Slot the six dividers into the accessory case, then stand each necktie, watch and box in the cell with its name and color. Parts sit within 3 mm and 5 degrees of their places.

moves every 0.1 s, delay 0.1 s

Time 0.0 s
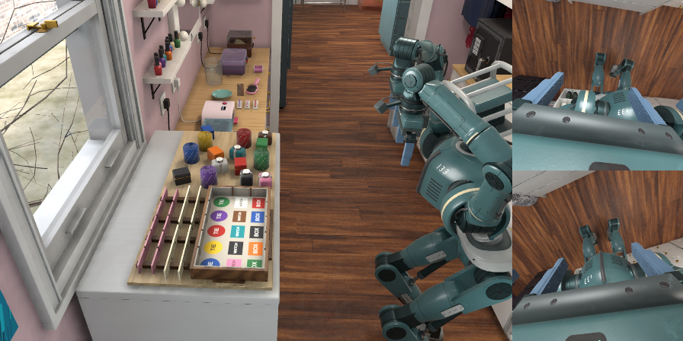C535 R610661555501600500515500599110e652633610 L601661500500600501514500599110e643640448

hold
R500499500 L500499500
R500495500e500495500 L500495500e500495500
R500490500e500489500 L500490500e500489500
R500485500e500484500 L500485500e500484500
R500481500e500481500 L500481500e500481500
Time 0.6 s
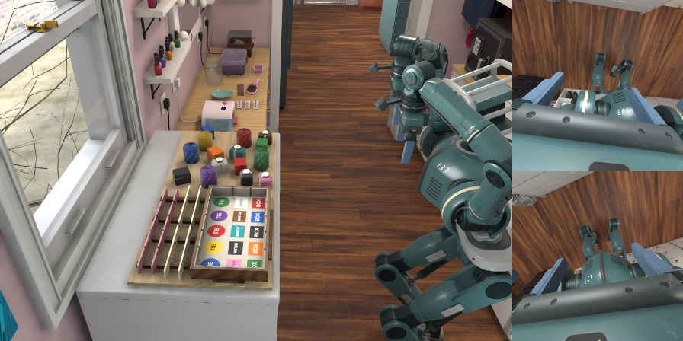C535 R610659555501600500515500599110e652631610 L601658500500600501514500599110e643637448

R500477500e500479499 L500477500e500479501
R500474500e499479498 L500474500e500478502
R500475500e499479498 L500475500e500478502
R500478500e500479500 L500478500e500479501
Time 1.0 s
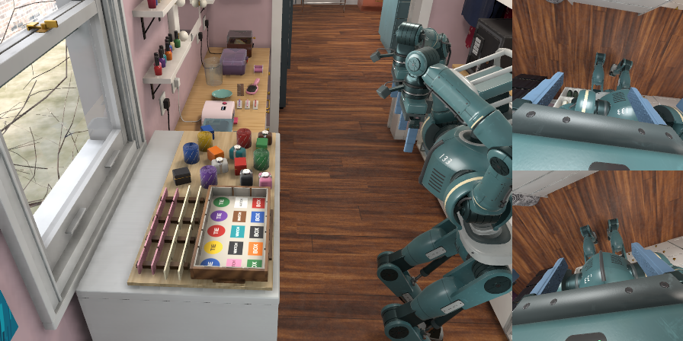C535 R610649555501600500515500599110e652622610 L601648500500600501514500599110e643629449

R500480500e500480500 L500480500e500480500
R500481500e500480501 L500481500e500480499
R500480500e500479500 L500480500e500479499
R500479500e500479500 L500479500e500479500
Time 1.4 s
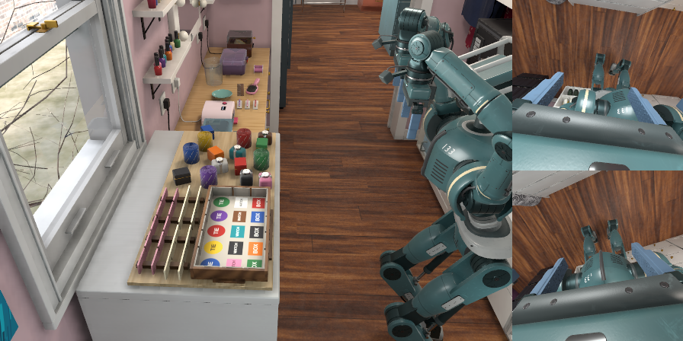C535 R610640555501600500515500599110e652613610 L601639500500600500514500599110e643620449

R500480500e500479500 L500480500e500479500
R500479500e500479500 L500479500e500479500
R500480500e500479500 L500480500e500479499
R500479499e500479500 L500479500e500479500
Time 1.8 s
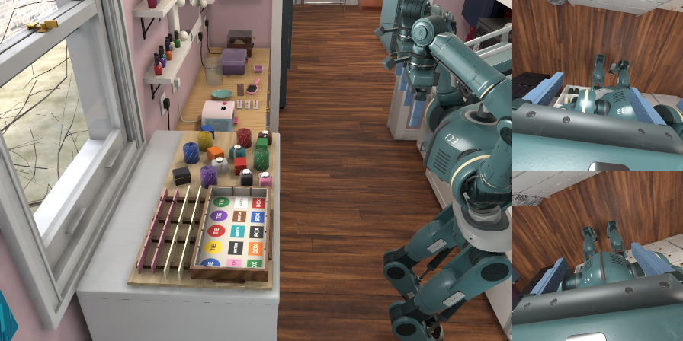C535 R610631555501600500515500599110e652604610 L601630500500600501514500599110e643610449

R500479500e500479500 L500479500e500479500
R500480500e500479501 L500480500e500480500
R500480500e500479501 L500480500e500479500
R500479500e500479500 L500479500e500479500
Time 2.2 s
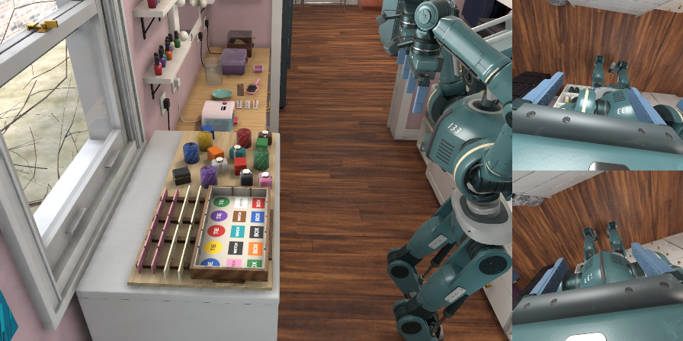C535 R610622555501600500515500599110e652595610 L601621500500600500514500599110e643601449

R500479500e500479500 L500479500e500479500
R500479500e500479500 L500479500e500479500
R500479500e500479500 L500479500e500479500
R500480500e500479500 L500480500e500479500
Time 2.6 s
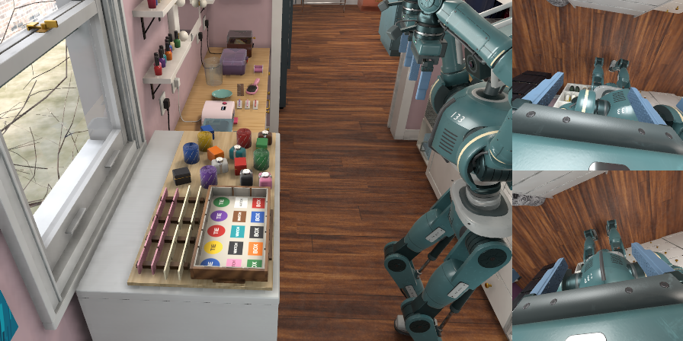C535 R610613555501600500515500599110e652586610 L601612500500600501514500599110e643592449

R500480500e500479500 L500480500e500479500
R500482500e500479501 L500482500e500480499
R500485500e501479503 L500485500e500481497
R500490500e501485502 L500490500e500486498
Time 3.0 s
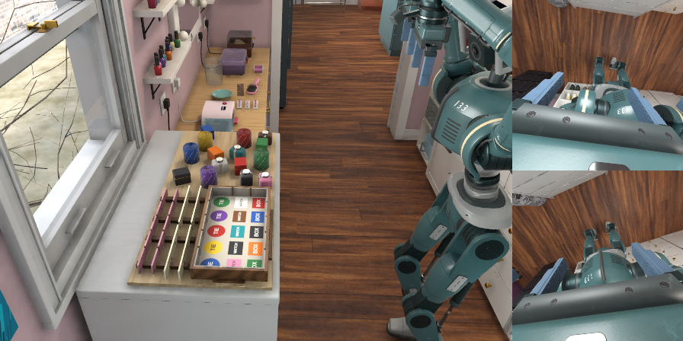C535 R610604555501600500515500599110e652577610 L601603500500600500514500599110e643583449

R500495500e500493501 L500495500e500494499
hold
R500499500
hold
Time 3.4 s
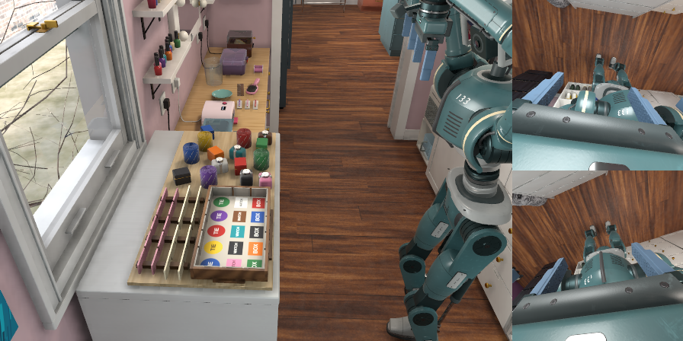C535 R610602555501600500515500599110e652573610 L601601500500600501514500599110e643580448

hold
hold
B503502498
B509507493
B517513486
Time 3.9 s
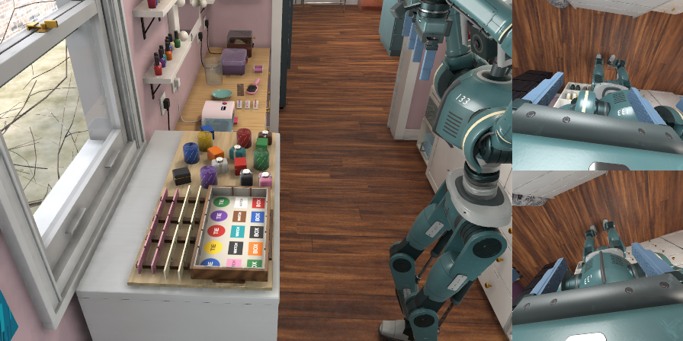C535 R609601555500600500516500599110e652573610 L600601500499600500515500599110e642580448

B525518479
B532523473
B538528468
B543531464
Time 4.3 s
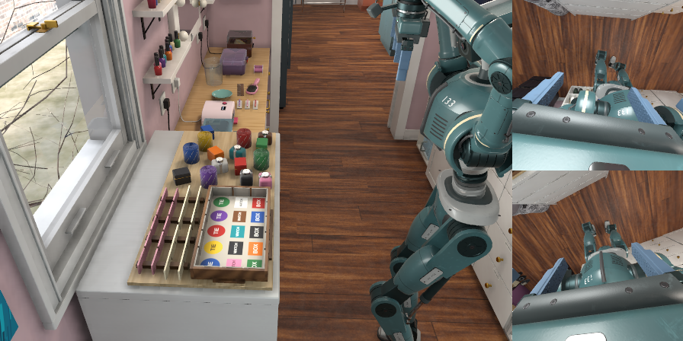C535 R598601553500600500522500598110e645573606 L585601499500600500521500598110e626580445

B546533462
B547533461
B547533460
B546533461
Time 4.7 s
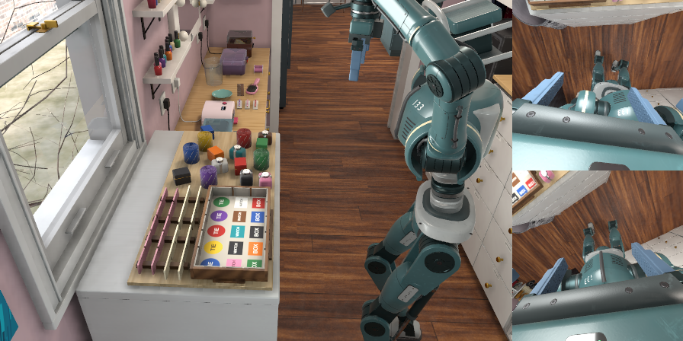C535 R577601552501600500533500594110e631573599 L558601499500600501532500595110e594580441

B543531464
B539528468
B533524472
B526519478
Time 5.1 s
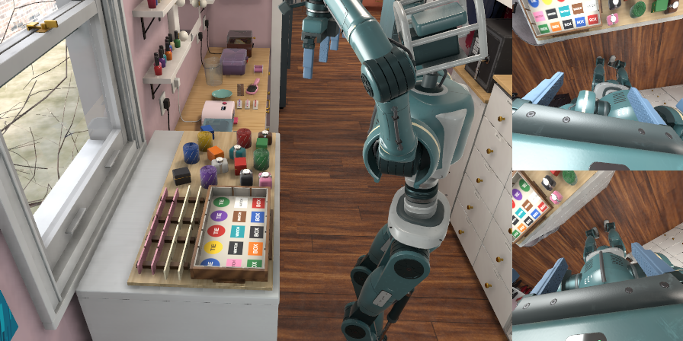C535 R559601553501600500543500590110e617573594 L534601502500600501542499591110e563580441

B519513484
B511508491
hold
hold
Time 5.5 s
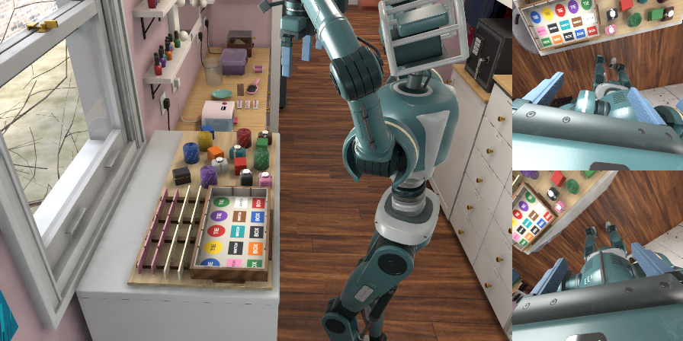C535 R551602554501600500547500588110e610573593 L525601505500600501546499589110e548580442

hold
hold
hold
hold
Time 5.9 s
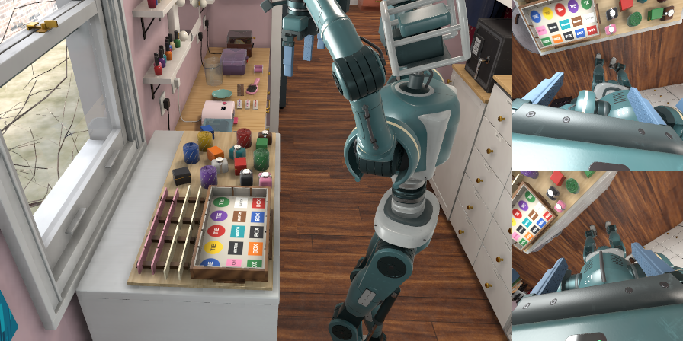C535 R552601554501600500547500588110e610573593 L526601505500600501546500589110e549580442

hold
hold
hold
hold
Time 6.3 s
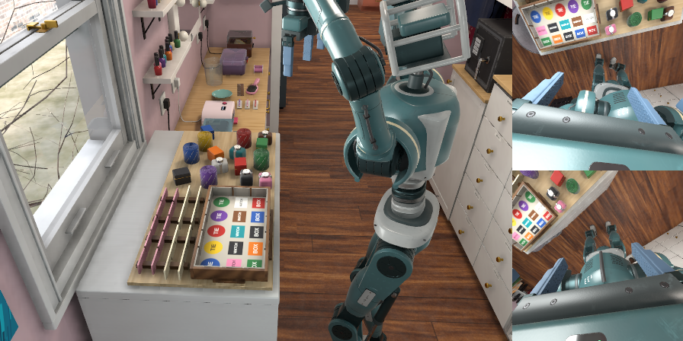C535 R552601554501600500547500588110e610573593 L526601505500600501546500589110e549580442

L499500499
L497500496501498501500
L493499490501496501500
L489499484502494502500e505504489
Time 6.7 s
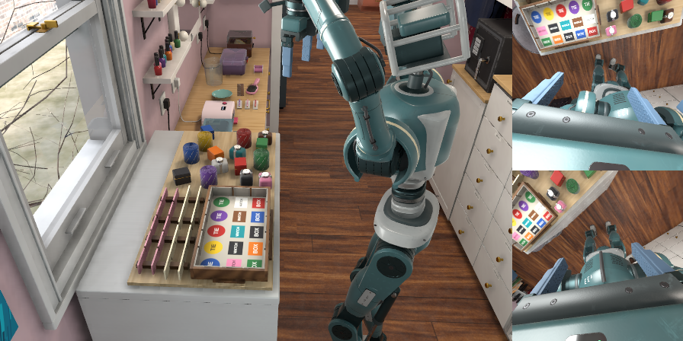C535 R552601554501600500547500588110e610573593 L525601504499600501544499590110e549580441

L484499478503492503500e508505484
L482500472503489504500e508508480
L479502466504487503500e508511477
L477504461505486503500e509514474
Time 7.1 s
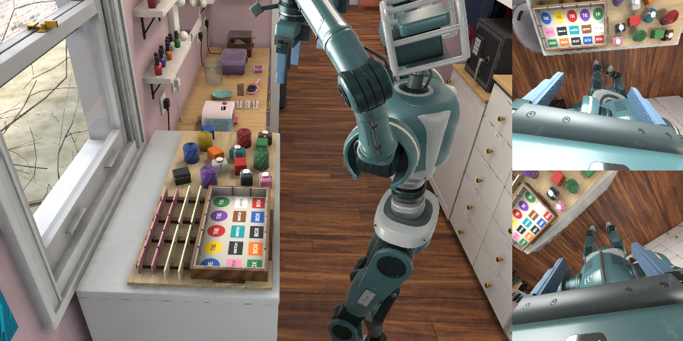C535 R552601554501600500547500588110e610573593 L518601493495600505531497595110e551582435

L475507455505486503500e509517472
L476511451505485503500e508521470
L476516448505484502500e508524470
L476523447505484500500e506528470
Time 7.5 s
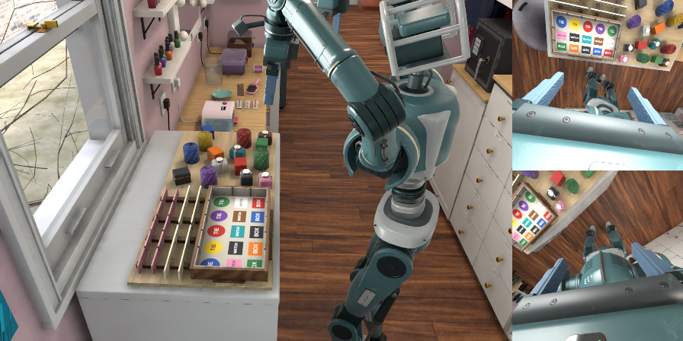C535 R552601554501600500547500588110e610573593 L507605474489599512510489599110e555590422

L477530448505486499500e504532471
L477536450505487498500e502536473
L478542456504488497500e499538476
L480548463504490496500e495539479
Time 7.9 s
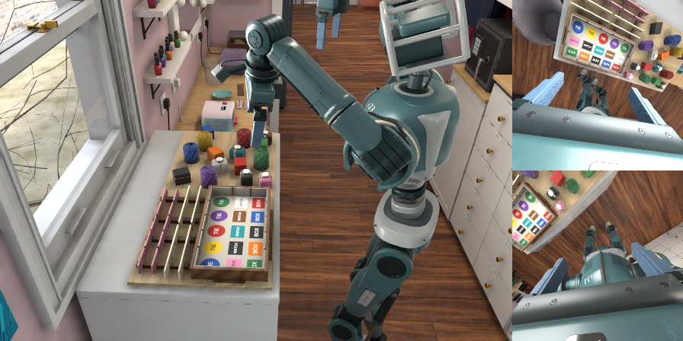C535 R552601554501600500547500588110e610573593 L497619452489598517489481598110e556604410

L481553471503493495500e492540483
L481555480502495495500e489541487
L481556489501497495500e484539492
L482554499500500495500e480536497
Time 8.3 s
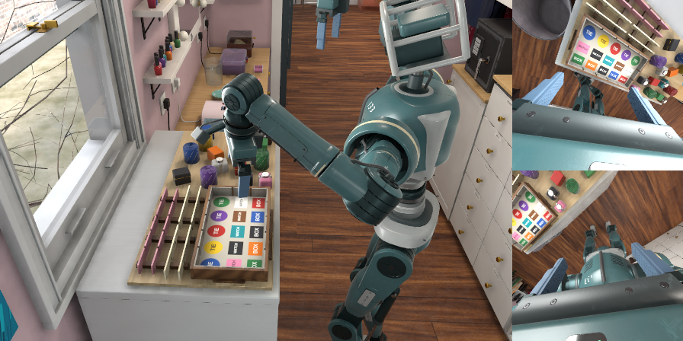C535 R552601554501600500547500588110e610573593 L489642441494598521478478595110e553622402

L483553507498502495500e478534501
L484549514497504496500e477532504
L485544519496505497500e476528507
L486538523496506498500e475523510
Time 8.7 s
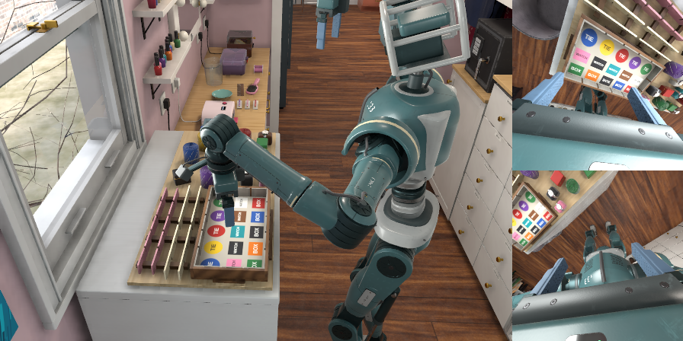C535 R552601554501600500547500588110e610573593 L482664445501598519481482596110e544637402

L488533525495507499500e476519512
L489528526495508500500e477516513
Re501498501 L490523525495508501500e479511514
L491519524495508502500e481508513
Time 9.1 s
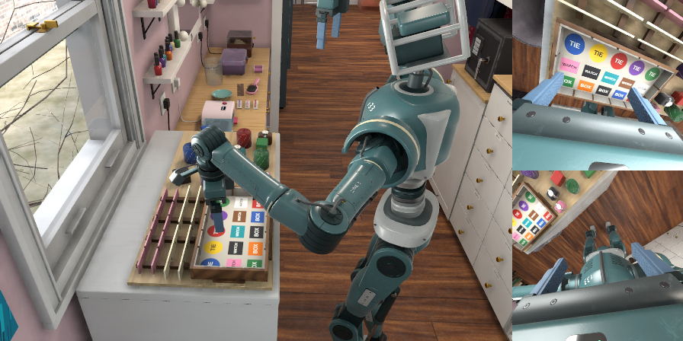C535 R552601554501600500547500588110e610572593 L476677456504599511492489599110e533646407

L492514522495507503500e483505512
L494512519495506502500e485503511
L495508515496505502500e488501509
L497505512497504502500e491501508
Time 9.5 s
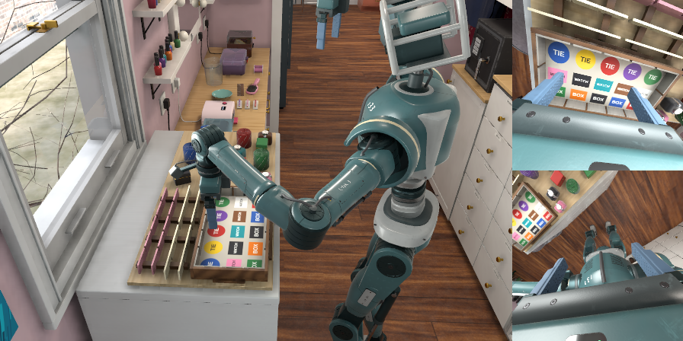C535 R552601554501600500547500588110e610572593 L473683465502600503502497600110e526648413

L498503508498503501500e494500505
L499503505
hold
hold
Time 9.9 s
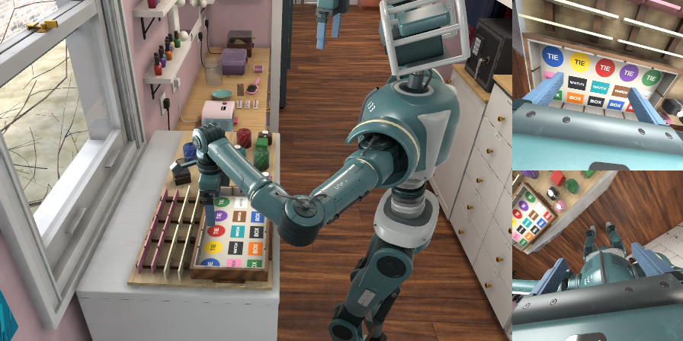C535 R552601554501600500547500588110e610573593 L472685469500600500506500600110e523648415

hold
R504501508 L495499500500495501460
R509503517e506505518 L490500501500489501460
R511503522e506507525 L486500502500485500460
R510503522 L483499502500482500460
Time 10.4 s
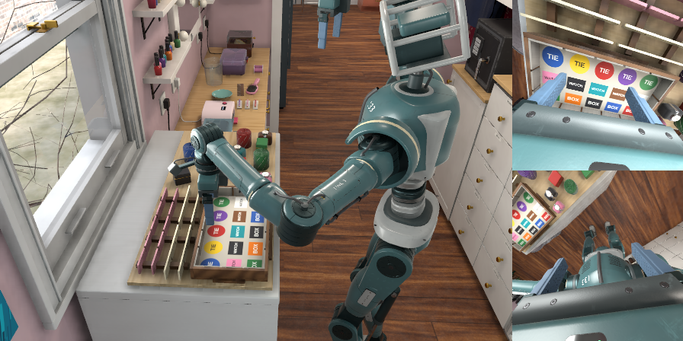C535 R554602557501600500547500588110e612574596 L470685469500600501498499600097e522649416

R510502520 L481500501500481500460
R510503519 L482500501500480500460
R510503520 L482500502500480500460
R510503521 L482500502500481500460
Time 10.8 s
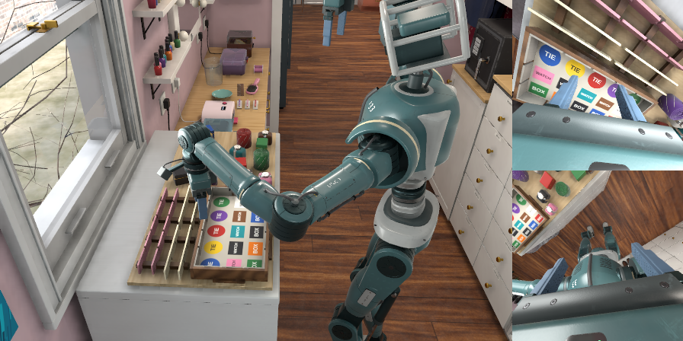C535 R559603566501600500546500589110e616576605 L463685469500600500470500595061e518650421

R510502520e513505513 L482500502500481500463
R510502520e514505512 L482500501500481500500
R511502520e513506513 L482500501499481501500
R510503520e512507513 L482501502499481501500
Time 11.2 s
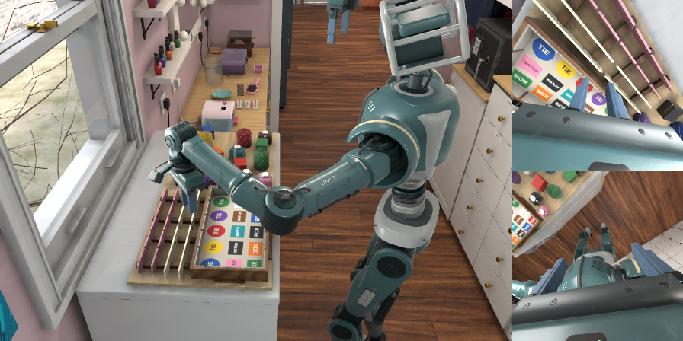C535 R563604575501600500546500589110e621578611 L455685470500600500444500583025e513651427

R510503520 L482502502500480500500
R510503520 L482503502501481500500
R510502520 L482505501500481501500
R510503520 L483506501500481501500
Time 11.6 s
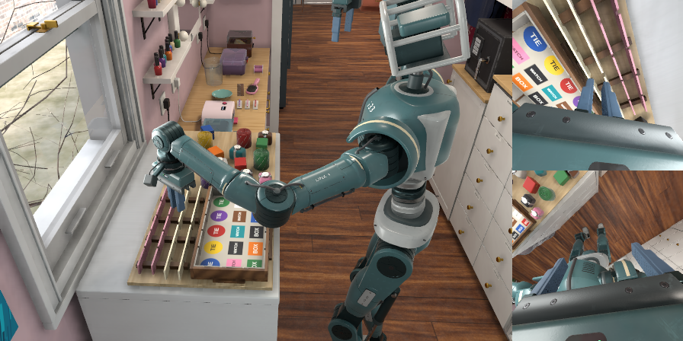C535 R568606583501600500546500589110e626582617 L447685471500600500422500563015e509651433

R511503520e513507511 L484508501500480500500
R511503520501501500500 L486510502500481500500
R511502520 L488513501500481500500
R510503520e511509509 L491515500500481500500
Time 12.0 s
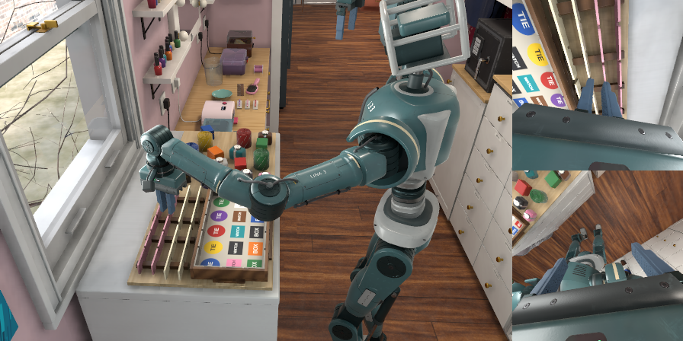C535 R572607592501600500547500588110e632585623 L440689472500600500408500538015e506651439

R510503520e515506505 L493516501500482500500
R510502520e517504502 L496515500500483501500
R510502520e518503500 L498510500500488501500
R509503518e515504501 L500506500500493500500
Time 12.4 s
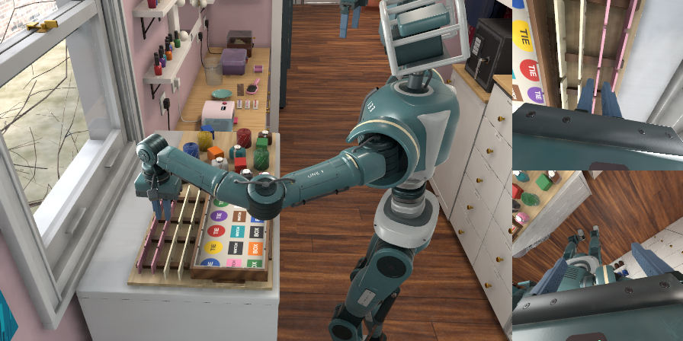C535 R577608601501600500547500588110e638588625 L437695472500600500401500512015e505653441

R505503511e509503501 L500503501
L500501500500499500500
hold
hold
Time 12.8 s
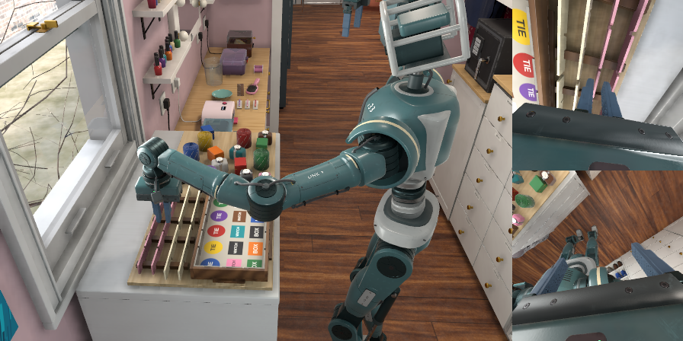C535 R579609606501600500547500588110e642590625 L437697472500600500400500505015e505654441

hold
hold
L500512501
L501523501499501499500
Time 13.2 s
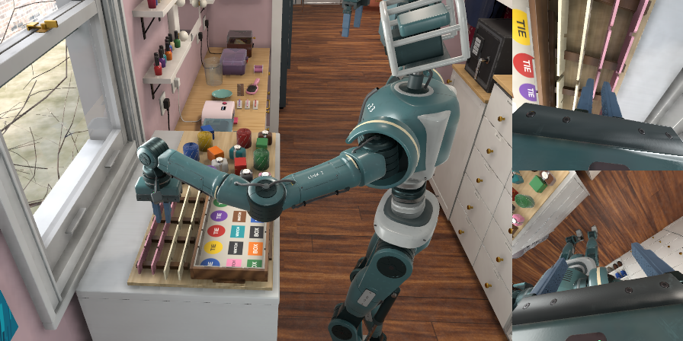C535 R579609605501600500547500588110e642589625 L437697472499600500400499505015e505654441

L501525501
L500519501500500500500
L500511500
hold
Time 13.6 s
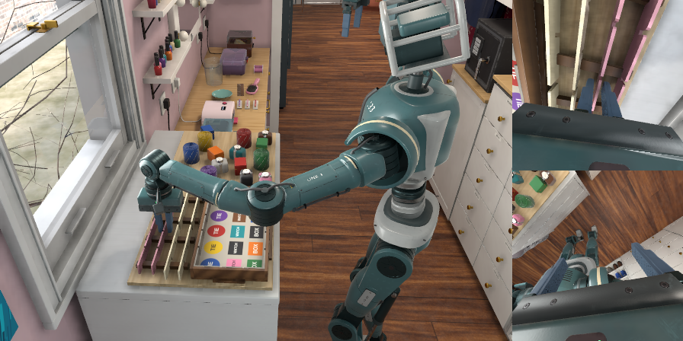C535 R579609605501600500547500588110e642589625 L438707472500600499400500505015e506658441

hold
L500500500500500500485
hold
hold
hold
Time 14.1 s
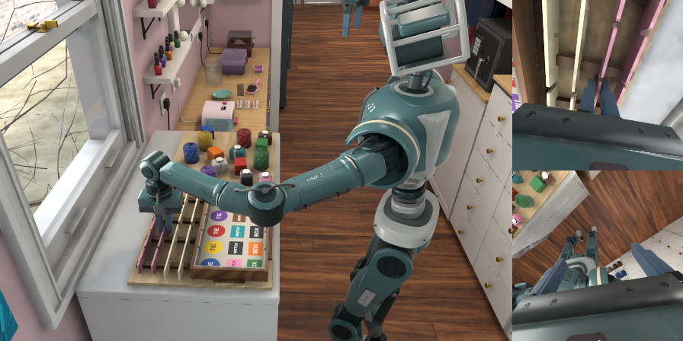C535 R579609605501600500547500588110e642589625 L438707472500600499400500505006e506658441

L500498500
L500487500
L502474500
L512467500
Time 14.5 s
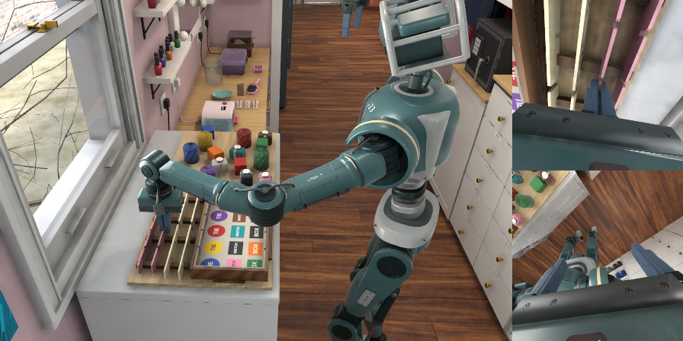C535 R579609605501600500547500588110e642589625 L438705472500600499400500505003e506657441

L526469499
L539480498
L549492498
L553498497
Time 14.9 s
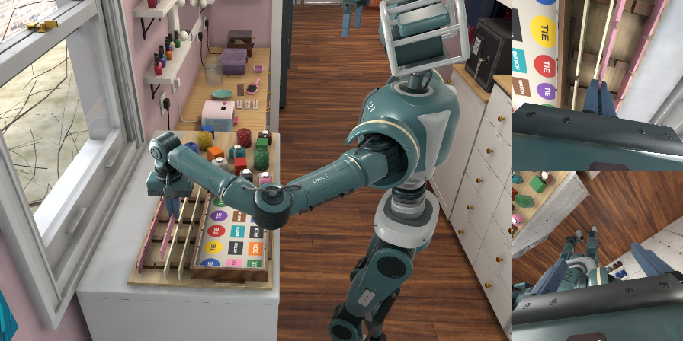C535 R579609605501600500547500588110e642589625 L447693472499600499400499505003e510654432

L554500497
L554501498
L554501498
L553502498
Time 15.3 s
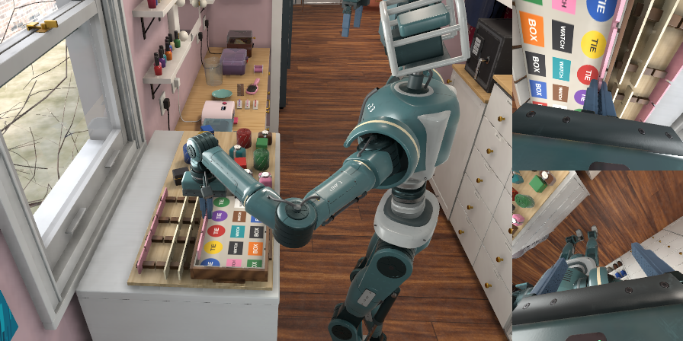C535 R579609605501600500547500588110e642589625 L470693470499600499400499505003e522652417

L551504498
L539507499
L526509499
L513507500
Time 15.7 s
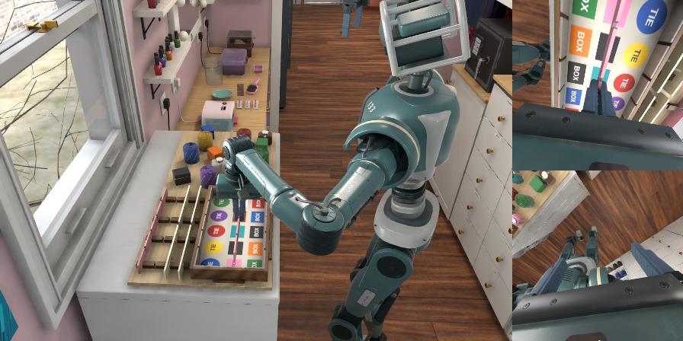C535 R579609605501600500547500588110e642589625 L490694469499600499400499505003e533647407

L505503500
hold
hold
L500502500
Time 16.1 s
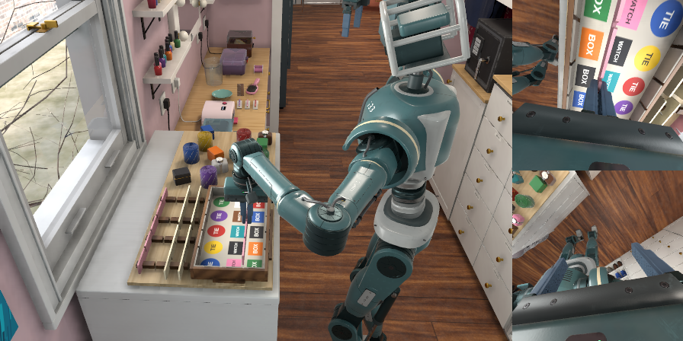C535 R579609605501600500547500588110e642589625 L494696469500600500400500505003e535646406

L499505500
L499506500
L500505500
L500503500501500501500
